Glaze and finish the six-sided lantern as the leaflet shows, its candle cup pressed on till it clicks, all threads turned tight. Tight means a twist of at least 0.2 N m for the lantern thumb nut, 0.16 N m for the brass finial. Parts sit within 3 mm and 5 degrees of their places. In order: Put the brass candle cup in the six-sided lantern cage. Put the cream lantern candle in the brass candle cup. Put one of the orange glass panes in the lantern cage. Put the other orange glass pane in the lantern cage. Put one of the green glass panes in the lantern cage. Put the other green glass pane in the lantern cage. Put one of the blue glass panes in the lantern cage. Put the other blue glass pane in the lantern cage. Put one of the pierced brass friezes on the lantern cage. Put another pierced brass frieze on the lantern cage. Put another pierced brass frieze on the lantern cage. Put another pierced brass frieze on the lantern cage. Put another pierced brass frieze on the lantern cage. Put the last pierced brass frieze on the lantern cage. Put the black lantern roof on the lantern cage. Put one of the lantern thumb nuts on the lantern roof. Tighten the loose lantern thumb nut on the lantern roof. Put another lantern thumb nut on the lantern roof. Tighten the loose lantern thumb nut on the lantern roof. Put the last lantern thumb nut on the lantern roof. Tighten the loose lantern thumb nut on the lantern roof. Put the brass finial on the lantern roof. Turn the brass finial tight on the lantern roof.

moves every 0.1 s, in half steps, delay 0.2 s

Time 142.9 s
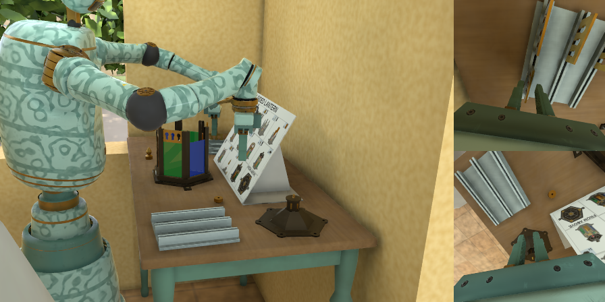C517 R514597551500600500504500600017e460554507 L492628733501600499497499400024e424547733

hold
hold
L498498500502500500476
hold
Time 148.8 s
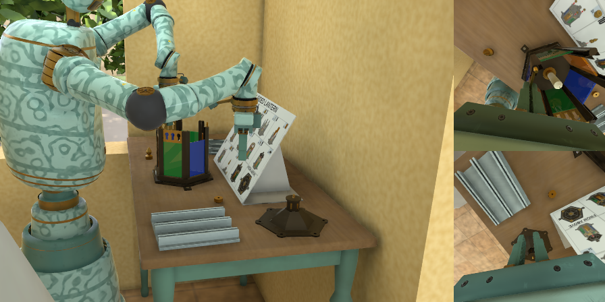C517 R514596551500600500504501600017e460554507 L455597646501600499569498428003e434504705

hold
L500500500500500500500
hold
L500500500
hold
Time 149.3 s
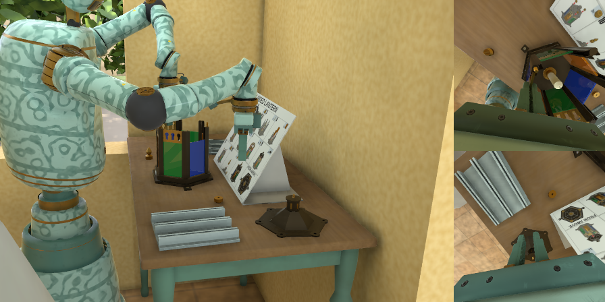C517 R514597551500600500504500600017e460554507 L455597646501600499569499428003e434504705

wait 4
L500498500500500500514
hold
L498500500
L498500500
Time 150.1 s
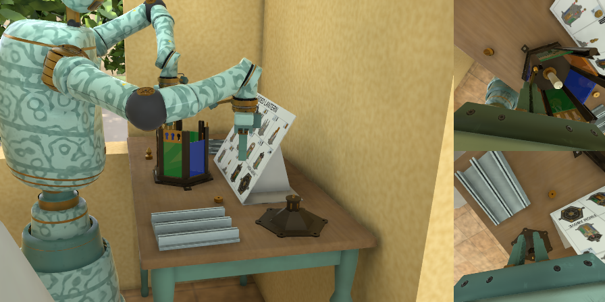C517 R514597551500600500504500600017e460554507 L455597646501600499569499428012e434504705

hold
L500490500
L500476500502500498500
L504452506502508498500
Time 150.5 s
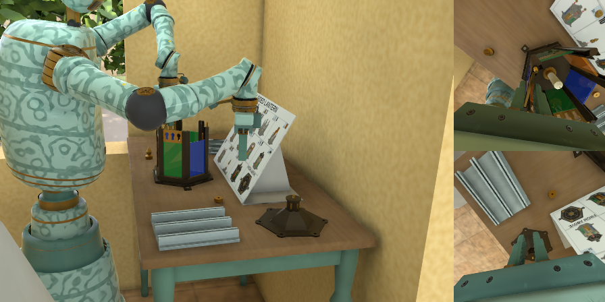C517 R514597551500600500504500600017e460554507 L455597646501600499569499428017e434504705

L511424513500518500500
L532424536500534500500
L558446562500550500500
L576472583500560502500
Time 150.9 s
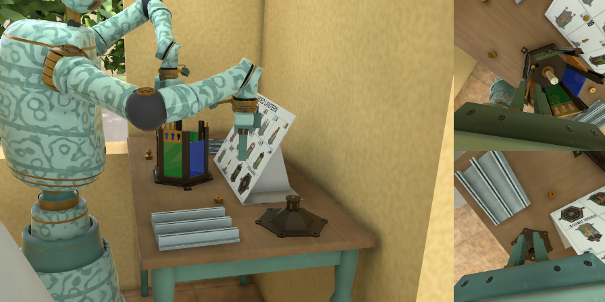C517 R514597551500600500504500600017e460554507 L456587647502600500564499424017e430500707

L582486591502560502500
L582492591502556500500
L578496585502550498500
L563500570502540498500
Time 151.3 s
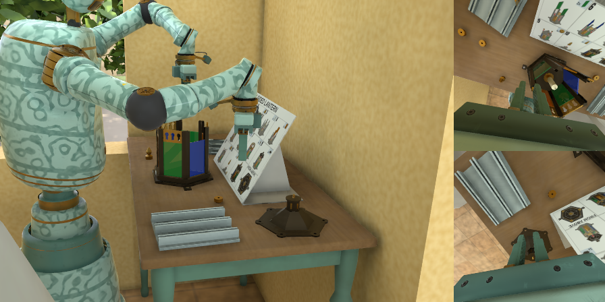C517 R515597551500600500504501600017e460554507 L470579663501600499530499405017e427506718

L545500549502530500500
L524500528502516500500
L509500511
hold
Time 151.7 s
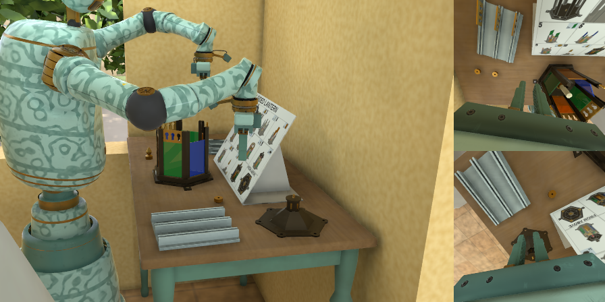C517 R514597551500600499504501600017e460554507 L484578677501600499500499400017e427514723

hold
hold
L500500500500502500500 B502500497
B506500490
L500500498500500500500 B510500480
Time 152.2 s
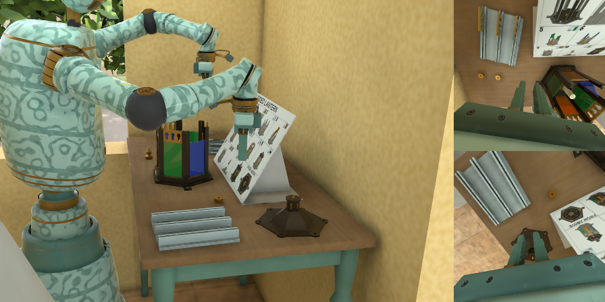C517 R514597551500600500504500600017e460554507 L485578679501600500498500400017e428515723

B515499472
B518499466
B520499463
B519499464
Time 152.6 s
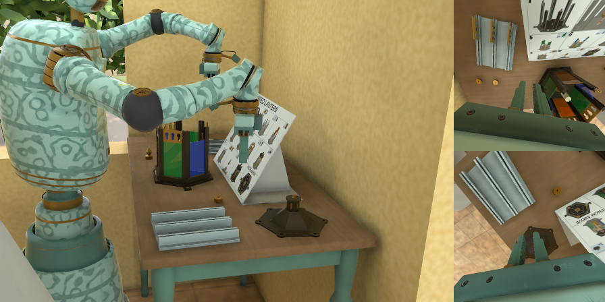C517 R515597545500600499509501600017e458554503 L492578673501600500492500400017e437515720

B516499469
B512500477
B508500486
hold
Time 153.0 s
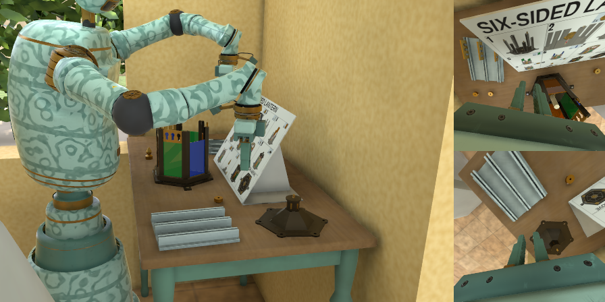C517 R516597531499600500519500598017e454554495 L506578661501600500482500402017e456515714

hold
hold
hold
hold
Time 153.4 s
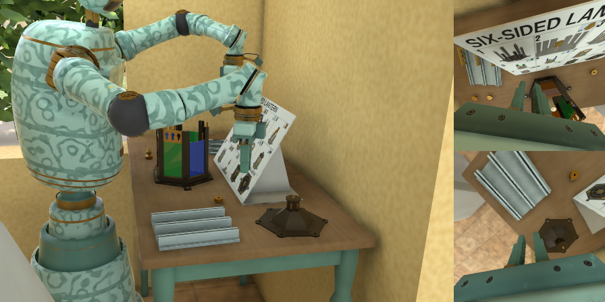C517 R515597528499600500522500598017e454554494 L509578658501600500480500402017e460515712

E501500
E516498
E544495
E579490
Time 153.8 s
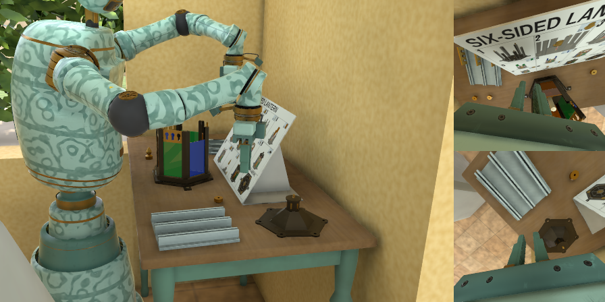C517 R515597528499600500522501598017e454554494 L509578658501600500480500402017e460515712

E607487
E622485
E619485
E597488
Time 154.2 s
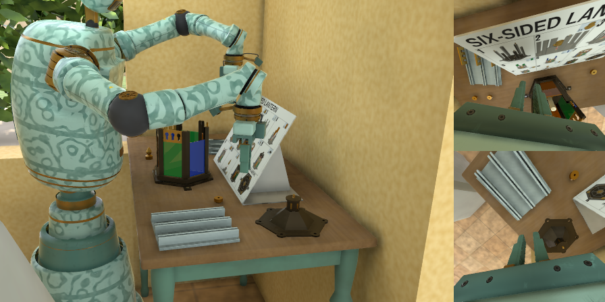C517 R515597528499600500522500598017e454554494 L509578658501600500480500402017e460515712

E563492
hold
hold
hold
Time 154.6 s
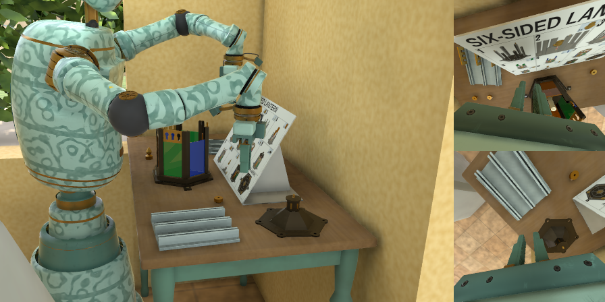C517 R515597528499600500522500598017e454554494 L509578658501600500480500402017e460515712

hold
hold
hold
L501504519500498500507
L504510543
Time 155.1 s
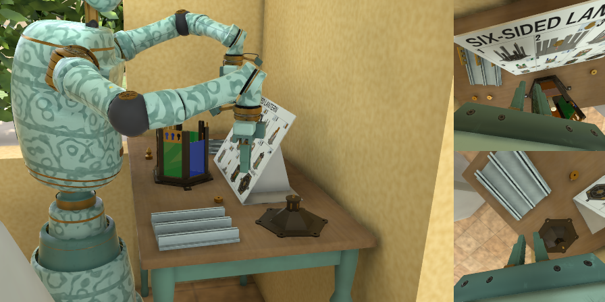C517 R515597528499600500522500598017e454554494 L509578658501600500480500402017e460515712

L506518576500496500500
L507524602500494500500
L509528619500492500500
L509532619500492500500
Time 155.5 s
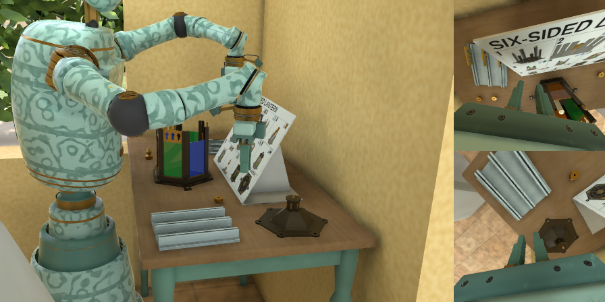C517 R515597528499600500522500598017e454554494 L510581670501600500482500402024e458517717

L511540616500492500500
L512554607501492498500
L510582572501490498500
L510608535500490500500
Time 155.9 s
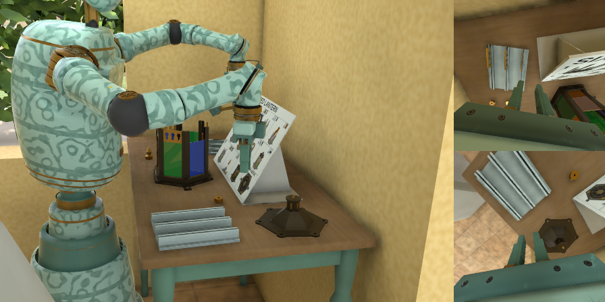C517 R515597528500600500522500598017e454554494 L513589695501600499488499401024e450525729

L510616503502492501500e520550488
L509610487501492498500e527544481
L505586482501494498500
L503556486
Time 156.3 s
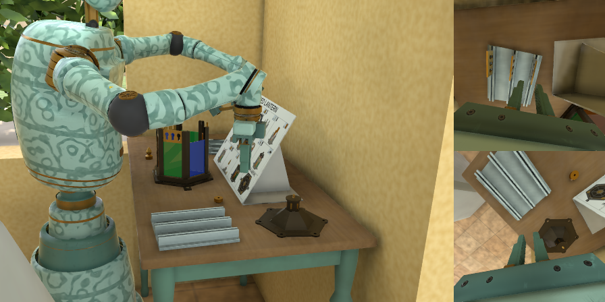C517 R515597528500600500522501598017e454554494 L515611702500600500494500400024e450535731

L500526491499498497500
L500508496
hold
hold
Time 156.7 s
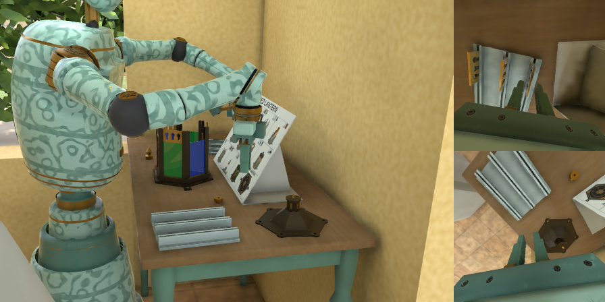C517 R515597528499600500522500598017e454554494 L516621700501600500497500400024e454541728

hold
hold
hold
L501498498
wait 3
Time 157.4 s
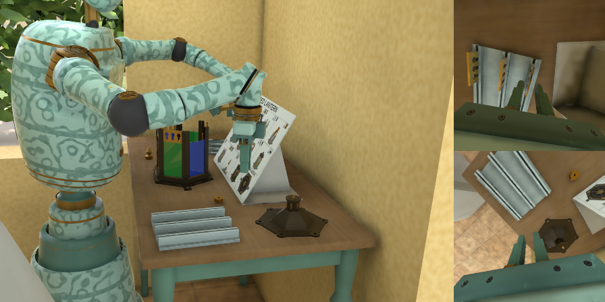C517 R515597528499600500522501598017e454554494 L516621699502600499497500400024e454541728

L498514499
L498530499
L498538499
L498536499
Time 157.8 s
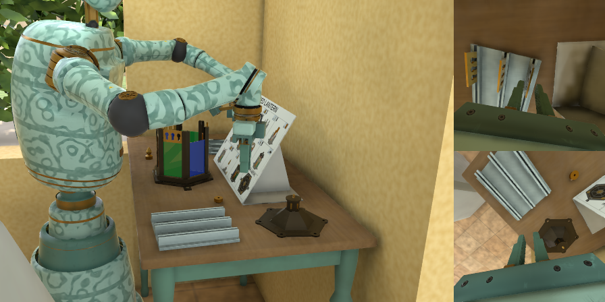C517 R515597528500600500522500598017e454554494 L516623699502600500497500400024e454542728

L498526499500500500500
L498512499
hold
hold
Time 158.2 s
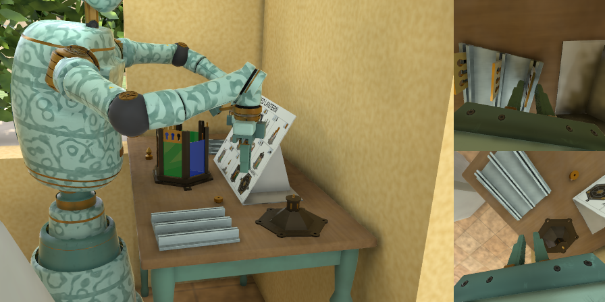C517 R515597528499600500522501598017e454554494 L516630699501600500497500400024e455546727

L499500502500500500476
hold
hold
hold
hold
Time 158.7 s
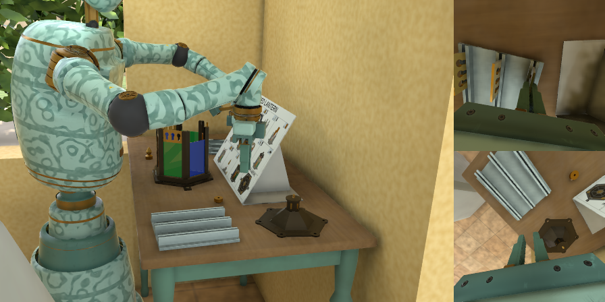C517 R515597528499600500522500598017e454554494 L516630699501600500497500400003e455546726

hold
L498478499
L499454502500504500500
L497420510500524500500
L492396518499546502500
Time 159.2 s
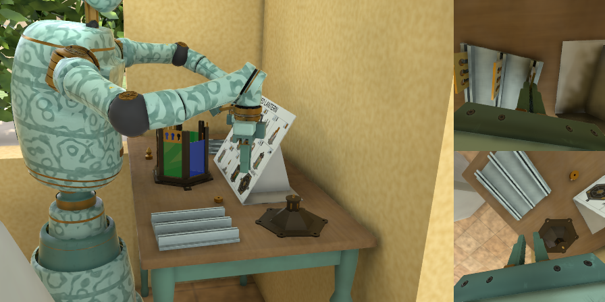C517 R515597528499600500522501598017e454554494 L516628699501600500497500400003e455545727

L488380518498560504500
L484376512498566504500e477450517
L480384498498570504500e480454512
L477396480496570503500e485458506
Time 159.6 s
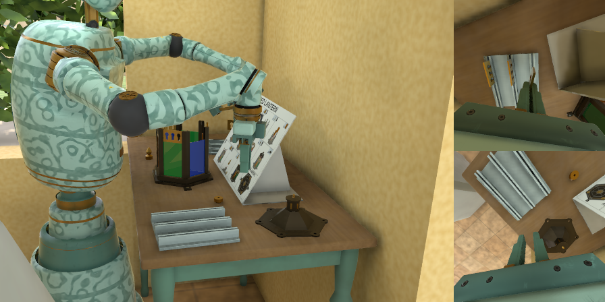C517 R515597528499600500522500598017e454554494 L514606702501600499463499407003e450537732

L470424447496568503500
L463448413497566501500
L458466390497564501500
L457474380496564500500
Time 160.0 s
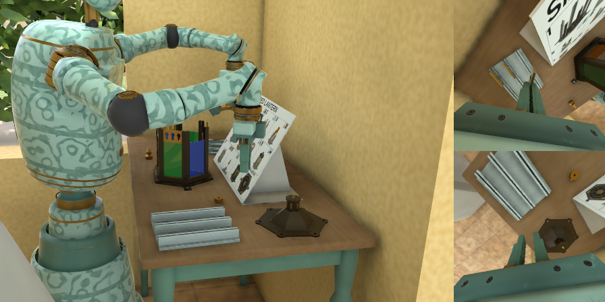C517 R515597528499600500522501598017e454554494 L508587695499600497423497436003e446529733

L455478379495562502500
L455480379495562502500
L456480377496562500500
L455478375494562499500
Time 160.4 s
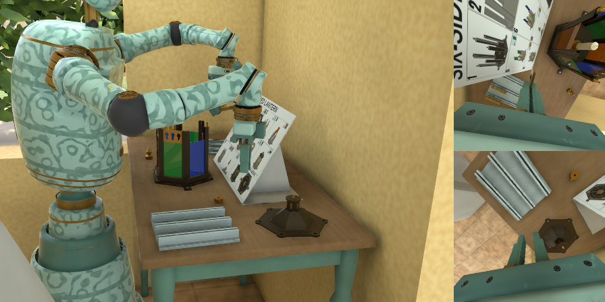C517 R515597528499600500522501598017e454554494 L499582670497600496403496477003e452526728

L457478380494560499500
L457480380493560501500
L455482379494562499500
L456484382494562499500
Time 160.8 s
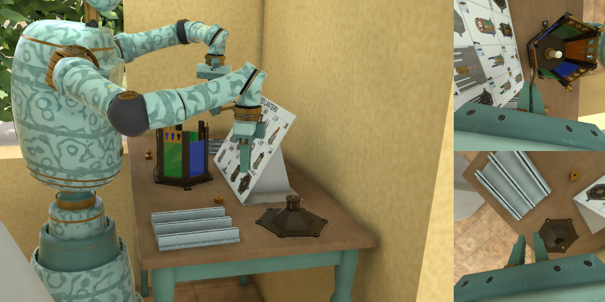C517 R515597528499600500522501598017e454554494 L490577645496600495402497522003e461523715

L462506399492562498500
L470530422492558498500
L483542456494540499500
L493542484496520500500
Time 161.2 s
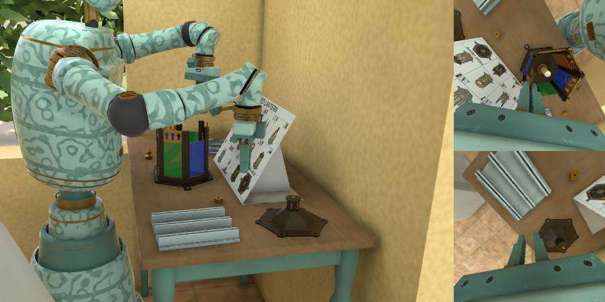C517 R515597528500600500522500598017e454554494 L482577622494600494422499562003e470524698

L496526498
hold
L500500500
hold
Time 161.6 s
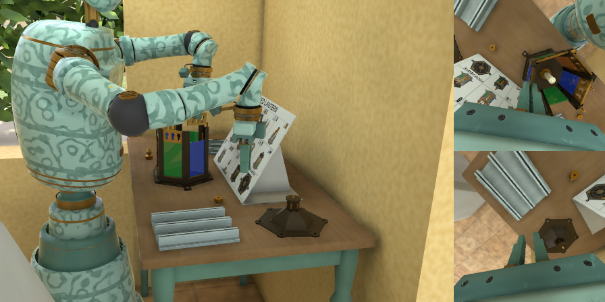C517 R515597528499600500522501598017e454554494 L480584618493599492431501573003e473532694

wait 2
L498500499
L496504498
L496510500
L497510501
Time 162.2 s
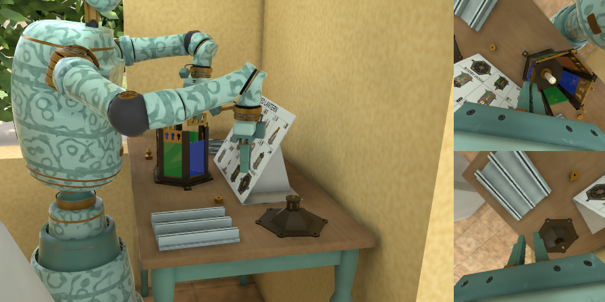C517 R515597528499600500522500598017e454554494 L481584618493599492431501572003e473532694

L497510501
L499508502502500501500
L503506504
L503506504501500498500
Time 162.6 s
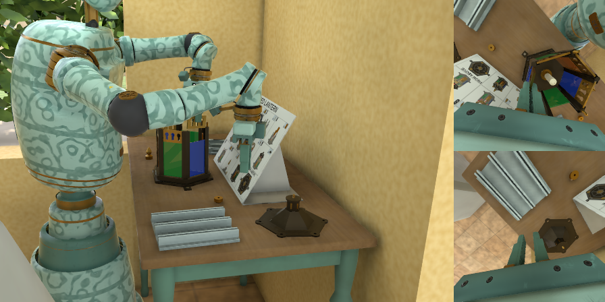C517 R515597528499600500522500598017e454554494 L480587618493599492431501572003e473534694

L502508501503500495500
L498508499506500494500
L496508498507500492500
L498504499506500494500
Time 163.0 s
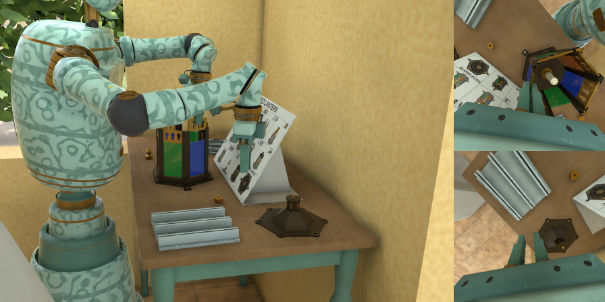C517 R515597528499600500522501598017e454554494 L481589618495600494431501572003e473534694

hold
L498500499
hold
hold
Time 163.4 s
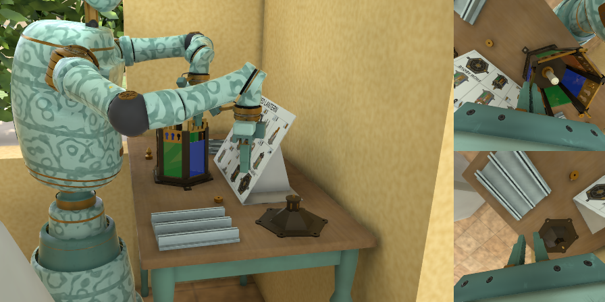C517 R515597528499600500522501598017e454554494 L481590618498600498431500572003e473533692

hold
L497510501501500498500
L497522501503500495500
L498530499
L498530499
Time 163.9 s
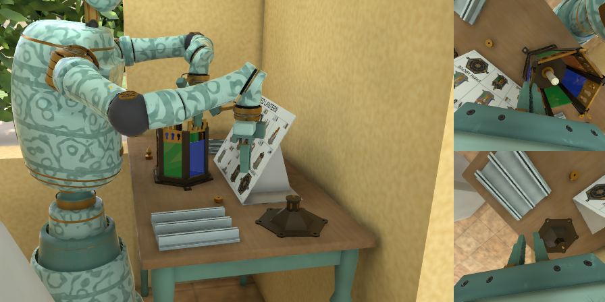C517 R515597528500600500522500598017e454554494 L480591618498600498431501572003e473534691

L497524501
L497516501
hold
hold
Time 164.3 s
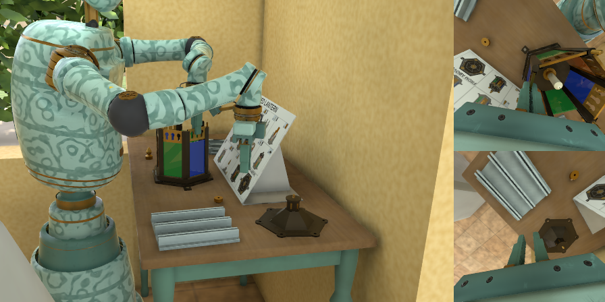C517 R515597528499600500522500598017e454554494 L480597618500600499431501572003e474537691

L500500500502500501500
hold
L500500500500500500500
L498500499498500499514
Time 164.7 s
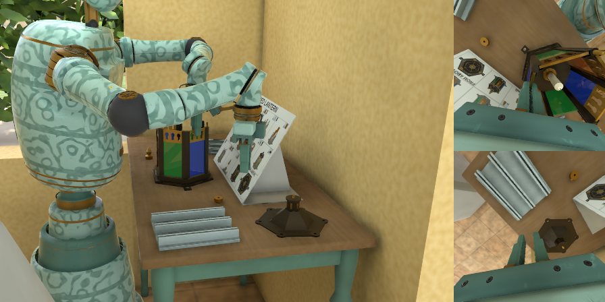C517 R515597528500600500522501598017e454554494 L480598618500600500431501572003e474538690

hold
hold
hold
L499496502
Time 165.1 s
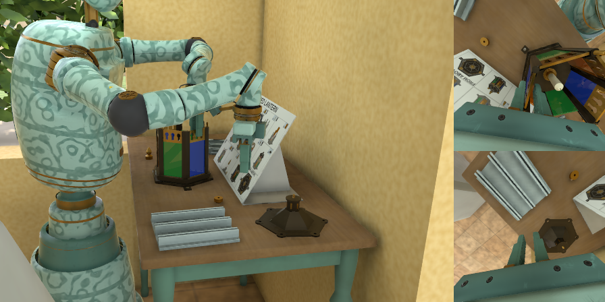C517 R515597528499600500522501598017e454554494 L480598618501600499431501572017e474538690

L499480502
L501458503500502500500
L504428509502506501500
L510412524502512501507
L522438560500520500500
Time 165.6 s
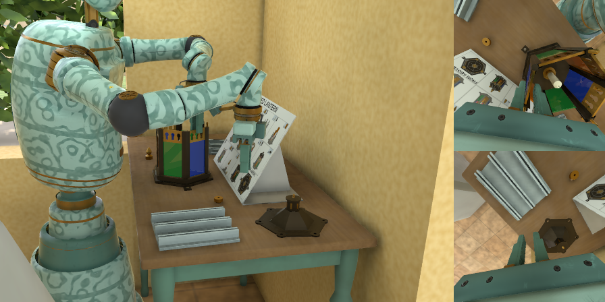C517 R515597528499600500522500598017e454554494 L480594618501600499431501573017e474535691

L534482596500526500500
L543510617500528500500
L543520620500528500500
L542520619502526501500
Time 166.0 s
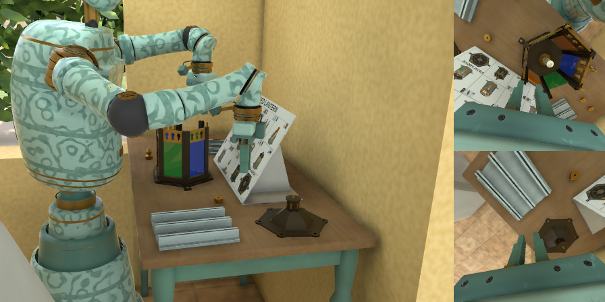C517 R515597528500600500522500598017e454554494 L485581630501600499442501581024e470529701

L542522619503526499500
L542522619501526498500
L541522616500524500500
L543522617502524501500
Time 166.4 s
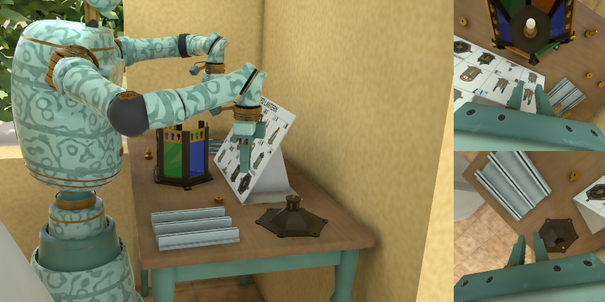C517 R515597528500600500522500598017e454554494 L494585655500600499459501591024e461537720

L543522617503526499500
L543522620503526499500
L543520617501526498500
L541520616501524498500
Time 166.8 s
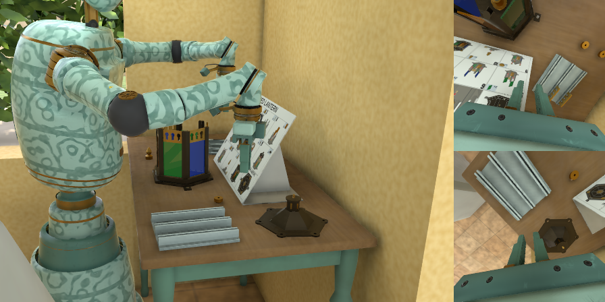C517 R515597528500600500522500598017e454554494 L503590680500600499476501597024e451544730

L540526614501524498500
L535552597501522498500
L528578577503516499500
L514598544503508499500
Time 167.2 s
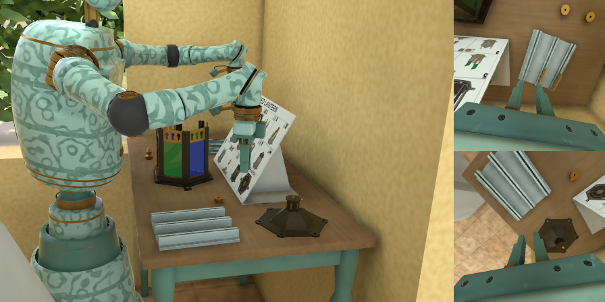C517 R515597528500600500522500598017e454554494 L512595704500600499495501600024e446549734

L505604516501504498500
L500586500
L499556497
L499528497
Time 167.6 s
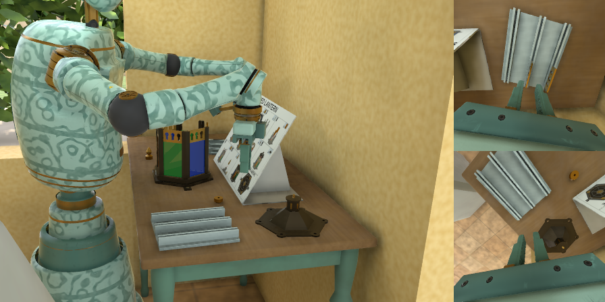C517 R515597528500600500522501598017e454554494 L516614715500600499503501600024e445558733

hold
hold
hold
L498514499
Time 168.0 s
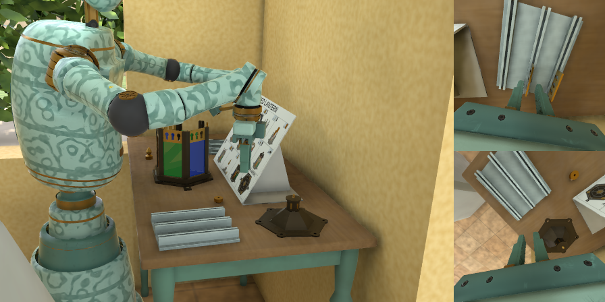C517 R515597528500600500522501598017e454554494 L516621715500600500503500600024e445562732

L497530501
L497540501
L498540499
L498526499
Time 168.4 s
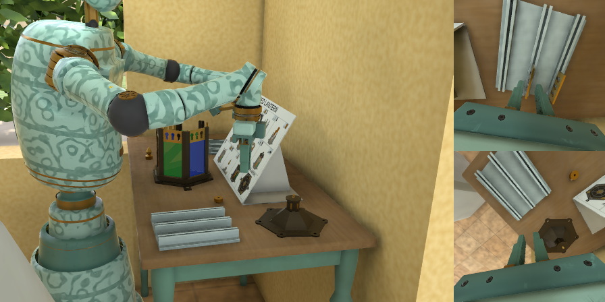C517 R515597528500600500522500598017e454554494 L516624715500600500503500600024e445563731

L498514499
L500504500
hold
hold
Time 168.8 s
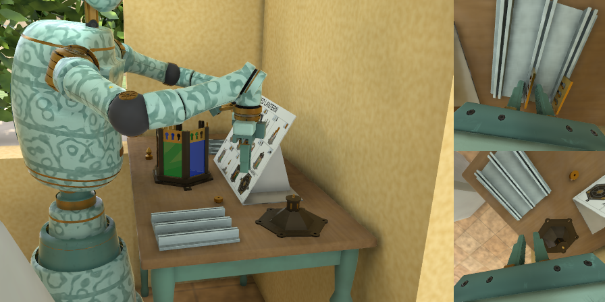C517 R515597528499600500522501598017e454554494 L516631715500600500503500600024e445566730

L500498500500500500476
hold
hold
hold
